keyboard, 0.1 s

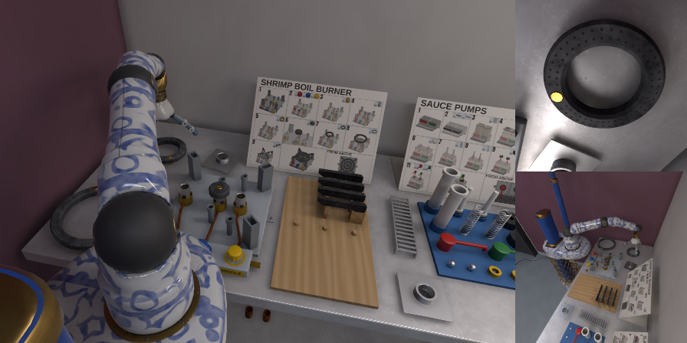R -285 632 945, 1 100 0, 30 0 95, 142, tips 0 -109 128, 95 55 129, -94 54 129. Base. Camera 701, 4 62 78, 100 -6 0

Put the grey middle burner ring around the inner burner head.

> f8 w1 thumb 0 5 4 index -4 -3 3 middle 4 -2 3
